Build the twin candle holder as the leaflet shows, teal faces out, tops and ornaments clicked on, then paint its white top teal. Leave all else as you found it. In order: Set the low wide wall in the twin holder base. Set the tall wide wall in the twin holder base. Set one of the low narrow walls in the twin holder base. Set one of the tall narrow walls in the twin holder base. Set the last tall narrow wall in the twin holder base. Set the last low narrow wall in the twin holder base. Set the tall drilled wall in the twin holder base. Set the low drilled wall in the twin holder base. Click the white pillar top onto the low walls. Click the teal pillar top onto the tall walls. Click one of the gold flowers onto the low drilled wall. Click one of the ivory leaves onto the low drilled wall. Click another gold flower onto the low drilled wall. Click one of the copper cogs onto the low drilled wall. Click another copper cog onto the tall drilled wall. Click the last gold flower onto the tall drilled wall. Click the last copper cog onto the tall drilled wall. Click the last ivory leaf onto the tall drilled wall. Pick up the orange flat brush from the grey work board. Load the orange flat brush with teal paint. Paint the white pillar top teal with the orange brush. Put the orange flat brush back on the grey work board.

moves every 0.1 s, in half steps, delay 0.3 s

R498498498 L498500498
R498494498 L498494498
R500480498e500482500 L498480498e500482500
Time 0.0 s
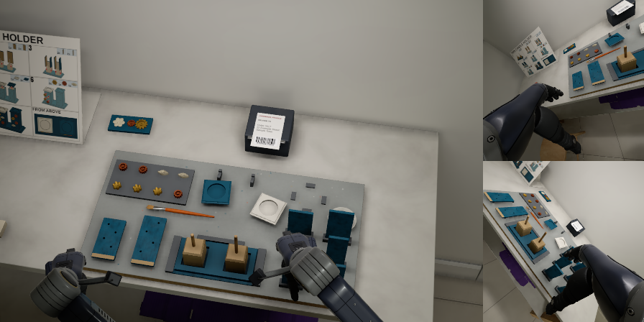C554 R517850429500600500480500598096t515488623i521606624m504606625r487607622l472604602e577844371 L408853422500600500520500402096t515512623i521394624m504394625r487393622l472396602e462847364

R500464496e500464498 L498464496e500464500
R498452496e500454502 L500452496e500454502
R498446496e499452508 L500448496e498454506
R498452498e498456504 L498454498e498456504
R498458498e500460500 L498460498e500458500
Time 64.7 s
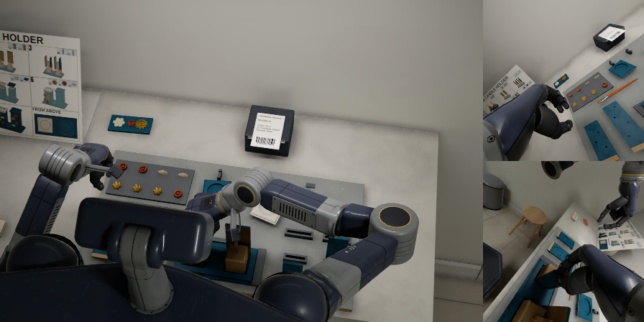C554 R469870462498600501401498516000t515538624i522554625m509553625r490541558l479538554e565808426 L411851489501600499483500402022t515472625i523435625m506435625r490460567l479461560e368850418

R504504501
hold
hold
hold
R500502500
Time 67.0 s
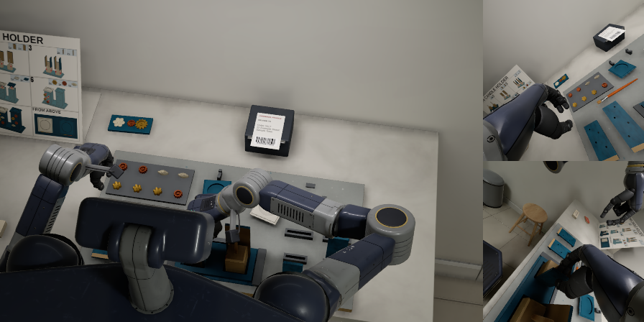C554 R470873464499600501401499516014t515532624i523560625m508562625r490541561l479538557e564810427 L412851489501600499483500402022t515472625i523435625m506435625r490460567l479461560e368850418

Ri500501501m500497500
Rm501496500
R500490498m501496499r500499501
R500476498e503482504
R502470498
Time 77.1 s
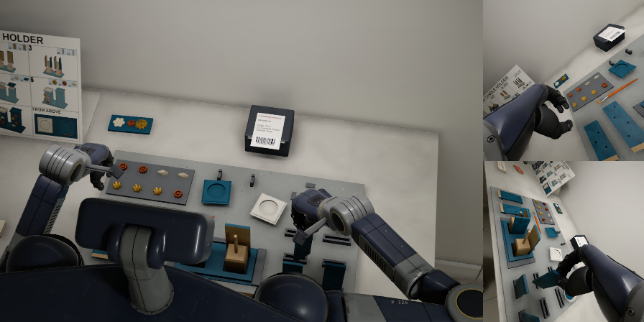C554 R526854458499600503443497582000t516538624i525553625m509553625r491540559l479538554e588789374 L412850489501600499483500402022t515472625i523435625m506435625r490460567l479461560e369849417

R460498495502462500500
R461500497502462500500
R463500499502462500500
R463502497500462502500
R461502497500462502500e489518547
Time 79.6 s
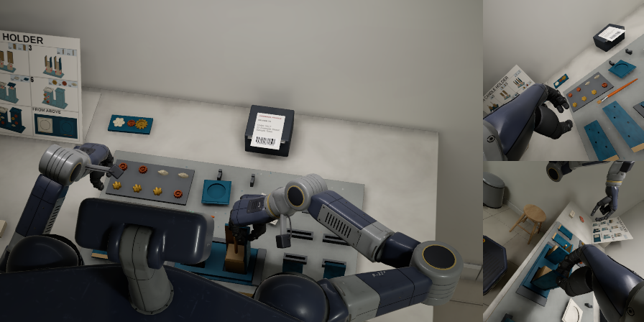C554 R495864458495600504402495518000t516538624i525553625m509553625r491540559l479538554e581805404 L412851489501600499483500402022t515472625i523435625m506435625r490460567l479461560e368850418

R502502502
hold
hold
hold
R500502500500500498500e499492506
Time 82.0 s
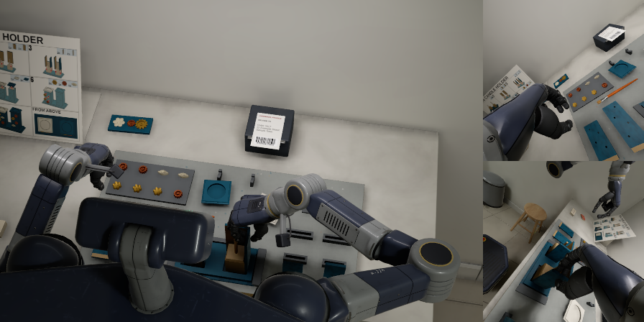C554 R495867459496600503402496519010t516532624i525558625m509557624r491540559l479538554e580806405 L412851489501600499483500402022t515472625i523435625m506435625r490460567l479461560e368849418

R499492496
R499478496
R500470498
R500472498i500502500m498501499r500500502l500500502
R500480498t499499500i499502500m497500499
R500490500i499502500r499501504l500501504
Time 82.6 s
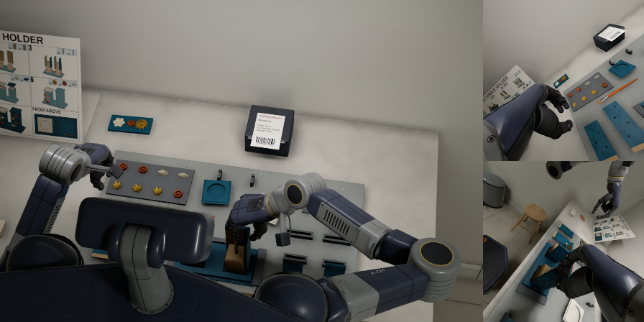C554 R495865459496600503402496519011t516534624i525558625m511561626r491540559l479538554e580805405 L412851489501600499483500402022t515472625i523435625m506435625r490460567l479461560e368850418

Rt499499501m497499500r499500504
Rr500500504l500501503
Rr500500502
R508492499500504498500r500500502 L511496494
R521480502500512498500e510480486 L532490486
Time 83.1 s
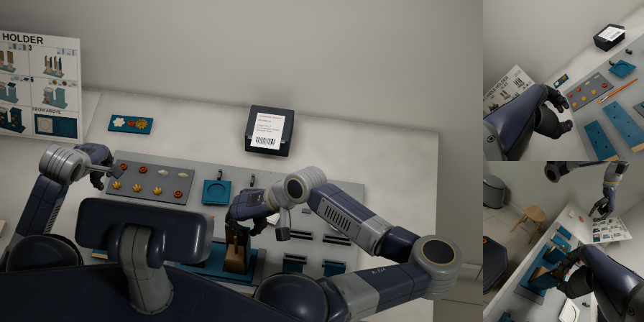C554 R495861459497600503402496518013t515533624i524560625m508562625r490540563l479538558e581803405 L412851489501600499483500402022t515472625i523435625m506435625r490460567l479461560e368849418

R540468509500522500500e518470468 L557486477
R561462513500532500500e522468453 L578486469
R572460515500536500500e521470447 L589490465
R576462516500536500500e517472448 L593494464
R579464518498536500500e513474453 L595498464
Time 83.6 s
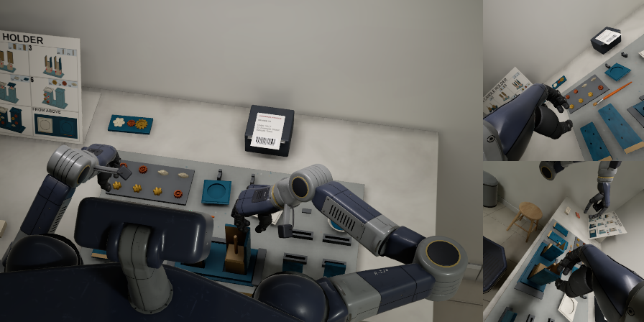C554 R499857461498600503404497527013t515533625i524560625m506561625r490540566l479539559e583799402 L418849486501600500483500402022t515472625i523435625m506435625r490460567l479461560e370849421

R579466520498538500500 L595500462
R579468518498538500500 L593502462
R579468518500536498500e505474462 L593502464e567484550
R581470517500536498500e502470469 L595502464e572482547
R579470520500536500500e501474473 L593504464e579484540
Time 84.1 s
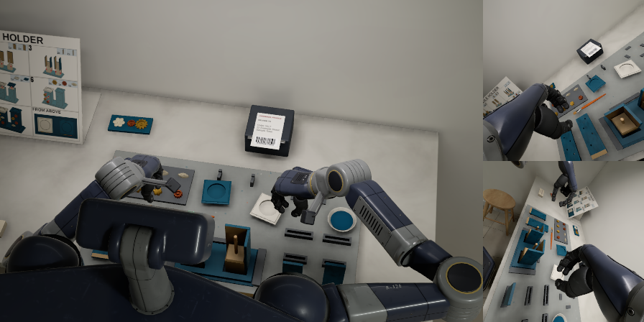C554 R521847466498600502419497559013t515533625i524560625m506561625r490540566l479539559e587792387 L444848477500600500483500401022t515472625i523435625m506435625r490460567l479461560e381847436

R579472520500536500500e500476478 L593504462e581484531
R581472519498538498500e499474482 L593504462e586484524
R581474517498538498500e498474488 L593506464e587482518
R579474518500536498500e497474493 L593506464
R579476520500536498500e497476494 L593506464
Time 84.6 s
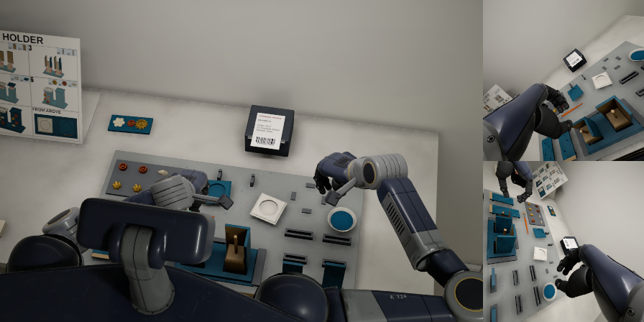C554 R543839472499600502444498583013t515533625i524560625m506561625r490540566l479539559e588785378 L470849468500600500483500401022t515472625i523435625m506435625r490460567l479461560e402842448

R581478519500538500500e496478501 L591506462
R577482518500536500500e496482503 L591506462
R570488517500532498500e496482511 L591508464
R558494514500528498500 L591510464
R540498509500520498500 L591510464
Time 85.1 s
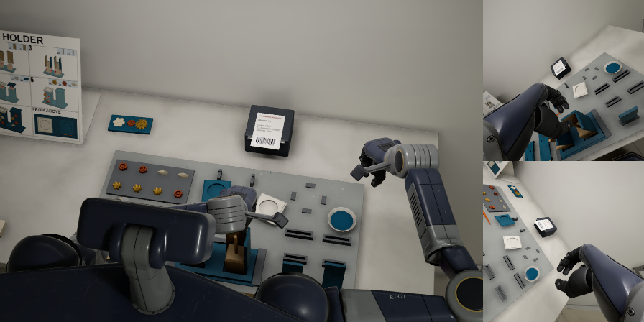C554 R566832478499600501477499597013t515533625i524560625m506561625r490540566l479539559e587778375 L497851458500600500483500401022t515472625i523435625m506435625r490460567l479461560e426837451

R521500504500512498500 L591510462
R506500501 L591512462500502500500
L585516466
L578520469e560470462
L565518476502500498500
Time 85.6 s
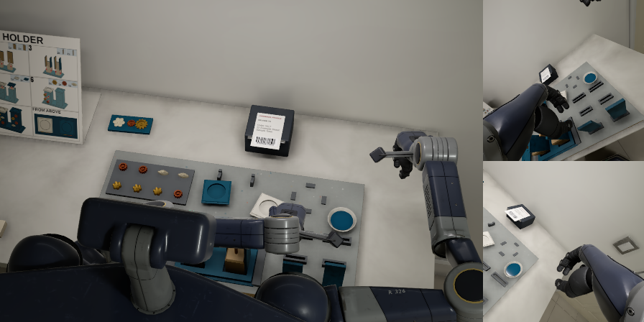C554 R581831481500600500500500600013t515533625i524560625m506561625r490540566l479539559e586775377 L523854449500600500483499401022t515472625i523435625m506435625r490460567l479461560e449831444

L546514483
L524510489
R498498498 L507504495
hold
hold
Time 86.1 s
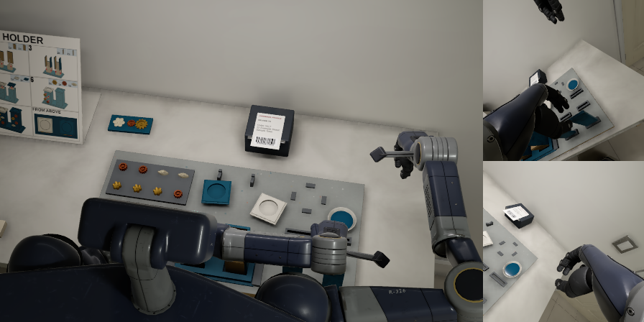C554 R581831481500600500500500600013t515533625i524560625m506561625r490540566l479539559e586775377 L543859442499600500482500402022t515472625i523435625m506435625r490460567l479461560e464824434

hold
hold
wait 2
R493498497 L496500499
hold
L496498499
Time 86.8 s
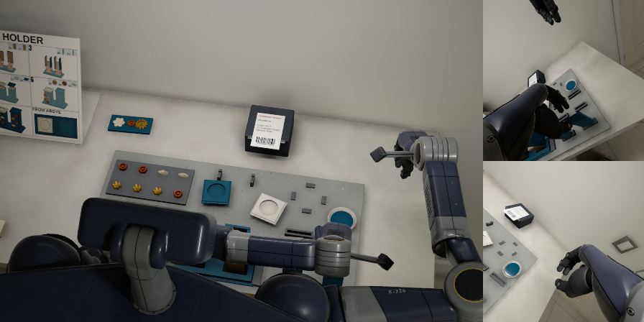C554 R581831481500600500500500600013t515533625i524560625m506561625r490540566l479539559e586775377 L545859441500600500482500402022t515472625i523435625m506435625r490460567l479461560e464824433

hold
hold
L498518498
L498536498
L498540498
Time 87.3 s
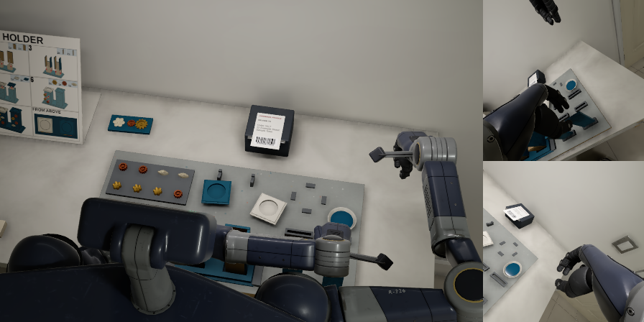C554 R581831481500600500500500600013t515533625i524560625m506561625r490540566l479539559e586775377 L544859441500600500482500402022t515472625i523435625m506435625r490460567l479461560e464824433

L498532500
L498520500
hold
hold
hold
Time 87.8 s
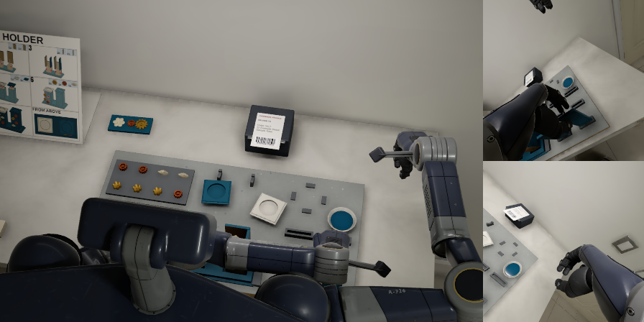C554 R581831481500600500500500600013t515533625i524560625m506561625r490540566l479539559e586775377 L544868442500600500482500402022t515472625i523435625m506435625r490460567l479461560e463827432

Lt500494500i500504500m500505500
hold
Lt500494500i500504500m500505500
Lt500495500i500504500m500505500
Lt500495500i500504500m500505500
Lt500495500i500504500m500505500
Lt500495500i500504500m500505500
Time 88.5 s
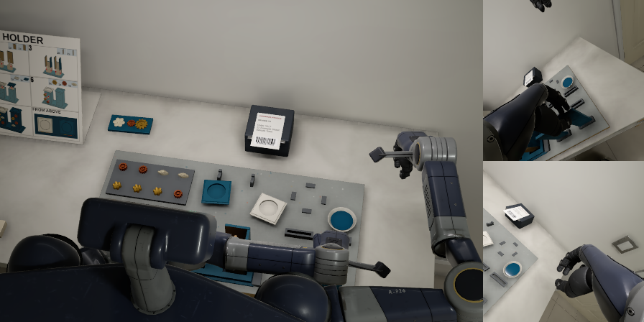C554 R581831481500600500500500600013t515533625i524560625m506561625r490540566l479539559e586775377 L544868442500600500482500402012t515466625i523439625m506440625r490460567l479461560e463828432

Lt500500499i500504500m500500499
Lt500500499i500505500
Lt501490497i500502499m500504498r500500499l500500499
Lt502479493i499506497m500510496r500500497l500500497
Lt503470488i497510495m499514494l501500497
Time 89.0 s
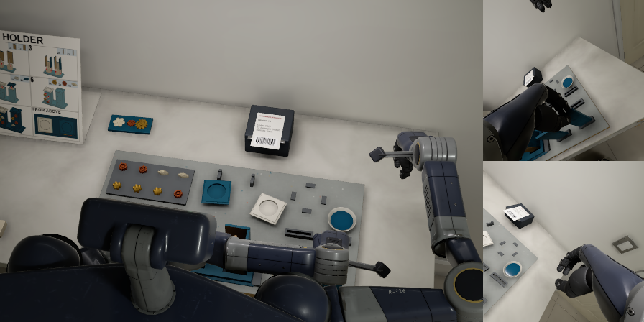C554 R581831481500600500500500600013t515533625i524560625m506561625r490540566l479539559e586775377 L544868442500600500482500402003t515463625i524444626m506444626r490460567l479461560e463828432

Lt503470486i497513494m499515492r500500497
Lt503471487i497514494r500500497l501499497
Lm499516492r500500497
Lr500500497
Lr500500497l500500498
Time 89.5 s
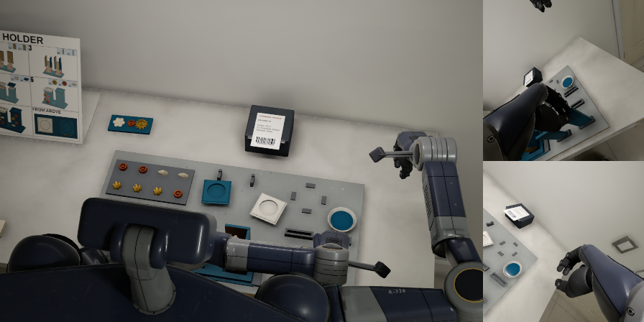C554 R581831481500600500500500600013t515533625i524560625m506561625r490540566l479539559e586775377 L544868442500600500482500402000t515460624i523444625m506445625r490460563l479461557e463828432

Li497513494m497513493l502503500
hold
hold
Ll501501501
hold
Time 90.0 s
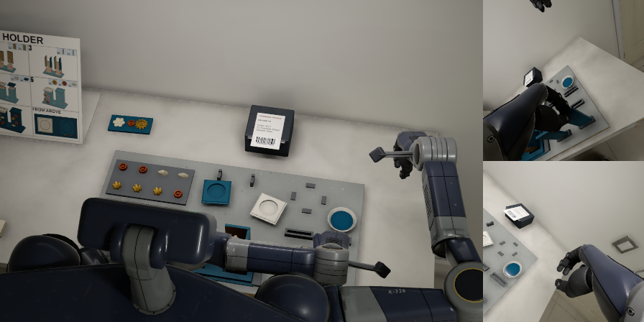C554 R581831481500600500500500600013t515533625i524560625m506561625r490540566l479539559e586775377 L544868442500600500482500402000t516460625i524445625m509445625r490460559l480462554e463828432

Lm496511495
hold
hold
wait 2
L498482498
L498466498
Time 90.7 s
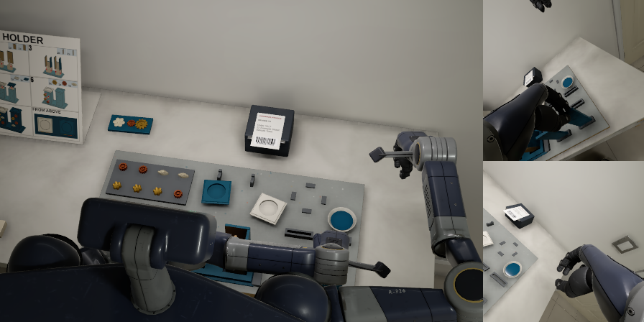C554 R581831481500600500500500600013t515533625i524560625m506561625r490540566l479539559e586775377 L544868442500600500482500402000t515459624i524444625m506444626r491460559l480463555e463828432

L498462498
L496470499
L496482499
hold
hold
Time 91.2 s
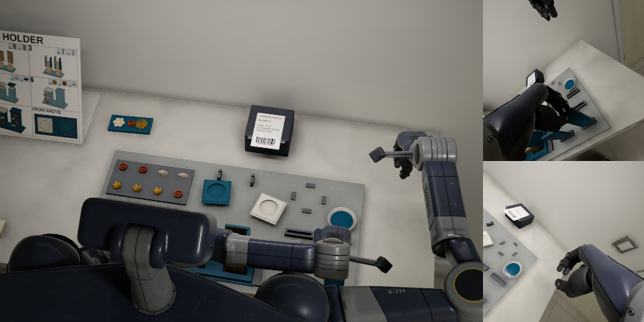C554 R581831481500600500500500600013t515533625i524560625m506561625r490540566l479539559e586775377 L544862442500600500482500402000t515459624i524444625m506444626r491460559l480463555e464826433

hold
L495480497500508500500
L491460498500518500500e490488522
L483442497502528498500e482486534
L477432496502534498500e476486537
L467430496502536500500
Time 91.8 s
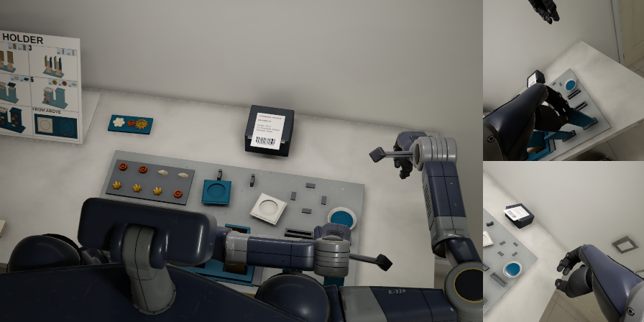C554 R581831481500600500500500600013t515533625i524560625m506561625r490540566l479539559e586775377 L544859442500600500480500402000t515459624i524444625m506444626r491460559l480463555e464825434

L458432496502536500500
R498498498 L450438495500538500500
L442444495500538500500
L436452494502536500500
L432458495502536500500e447502534
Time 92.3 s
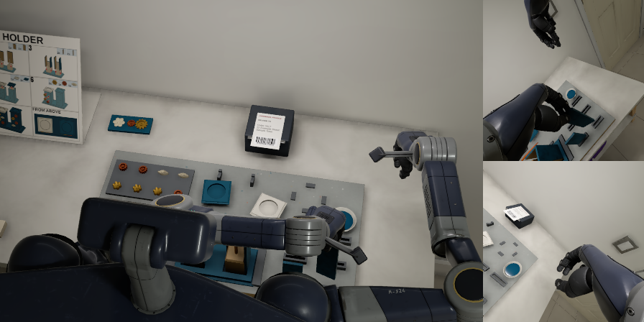C554 R581831481500600500500500600013t515533625i524560625m506561625r490540566l479539559e586775377 L537842441501600502451502413000t515459624i524444625m506444626r491460559l480463555e456822444

L428466497500538500500e439506534
L425474500500538500500
L421482501502536500500
L421488503502536500500
L422498505500538500500
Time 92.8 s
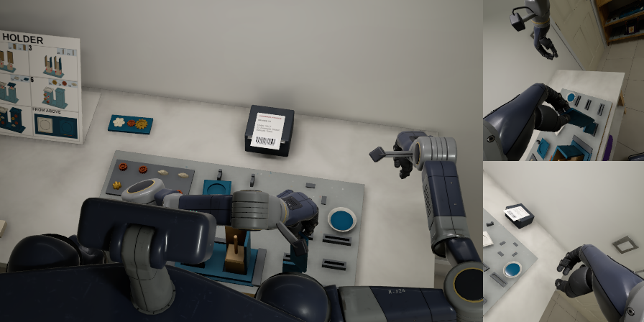C554 R581831481500600500500500600013t515533625i524560625m506561625r490540566l479539559e586775377 L520829440503600502423504436000t515459624i524444625m506444626r491460559l480463555e442823453

L422506509500538500500
L423516513500536500500
L426524516500536500500
L433532521502538500500e417542473
L441540523502538500500
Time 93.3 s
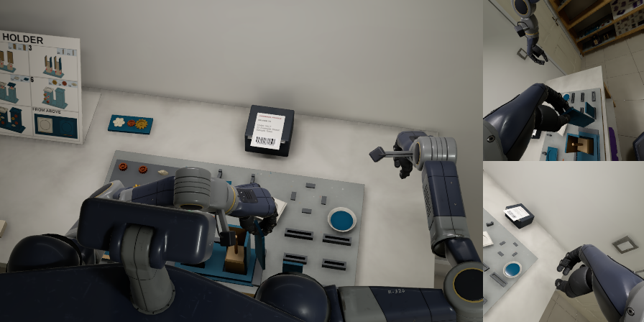C554 R581831481500600500500500600013t515533625i524560625m506561625r490540566l479539559e586775377 L499828441505600503406505467000t515459624i524444625m506444626r491460559l480463555e421831456

L450550528502538500500
L459558532502536500500
L467568539502528502500
L476574543500520500500
L487570539500510500500
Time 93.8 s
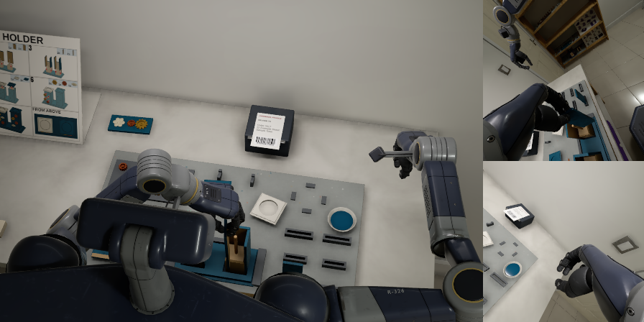C554 R580831481500600500500500600013t515533625i524560625m506561625r490540566l479539559e586775377 L482838447506600502400506502000t515459624i524444625m506444626r491460559l480463555e400844446

L496560533
L502546522
L504532509
L507524503
L506520501
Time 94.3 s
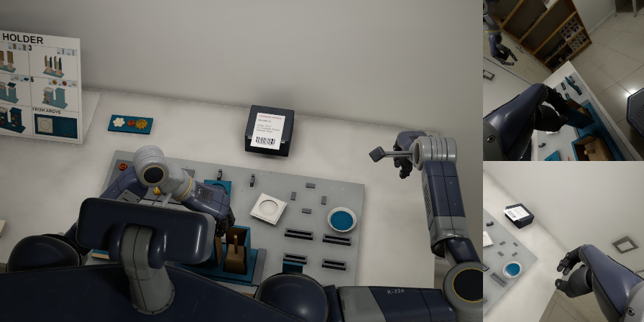C554 R581831481500600500500500600013t515533625i524560625m506561625r490540566l479539559e586775377 L477856458507600501402506517000t515459624i524444625m506444626r491460559l480463555e395852436

L504512499
hold
hold
hold
L502500500502500498500
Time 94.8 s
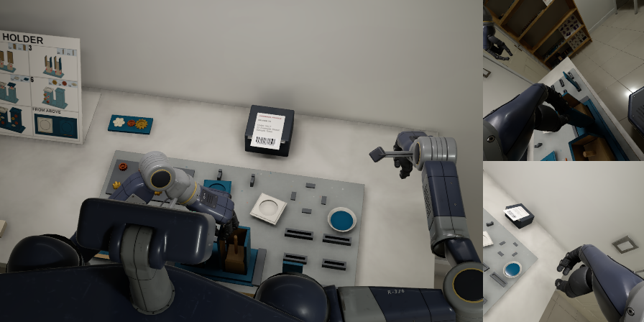C554 R581831481500600500500500600013t515533625i524560625m506561625r490540566l479539559e586775377 L479863460506600502402506517000t515459624i524444625m506444626r491460559l480463555e395854433

L508500499502498498500
L506504497
L500506498
L498506498
L498506498
L496506501
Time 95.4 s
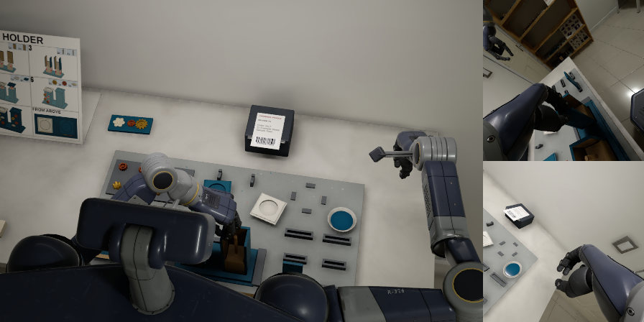C554 R581831481500600500500500600013t515533625i524560625m506561625r490540566l479539559e586775377 L481864460507600503402507516000t515459624i524444625m506444626r491460559l480463555e396854433

L494504503
L496502501
hold
hold
hold
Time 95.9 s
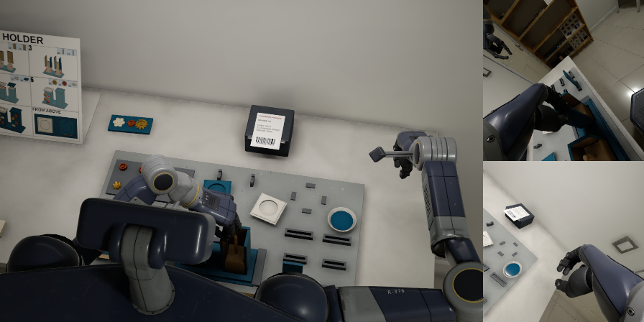C554 R581831481500600500500500600013t515533625i524560625m506561625r490540566l479539559e586775377 L481866461507600503402507516000t515459624i524444625m506444626r491460559l480463555e396855432

L498502500
L500504502
L502504502500500502500
L500504500
hold
hold
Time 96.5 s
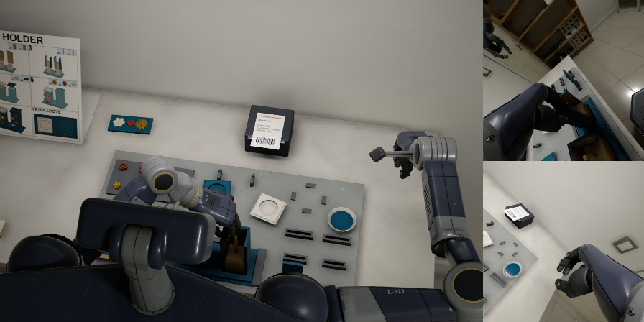C554 R581831481500600500500500600013t515533625i524560625m506561625r490540566l479539559e586775377 L481866461507600503402507516000t515459624i524444625m506444626r491460559l480463555e396855431

hold
Lt502485494i498507497m500506497l500500501
Lt500499500i500501500m500501500l500500501
Lt500502500i500499500m500499500l501500500
Lt500503500i500497500m500497500l501500500
Lt500503500i500496500m500496500
Lt500506500i500495500m500495500r500500502l500499501
Lt500505500i500497500m500498499l499499502
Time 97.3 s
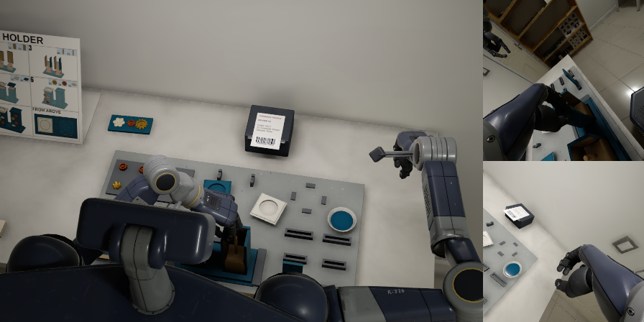C554 R581831481500600500500500600013t515533625i524560625m506561625r490540566l479539559e586775377 L481867461506600503402506516003t515461625i524443625m506443627r490460559l480463555e396855432

Li499500500r500499504
Li500501500r499499504
Li500501500l500499501
Lr500500502
Lr500500502l500499501
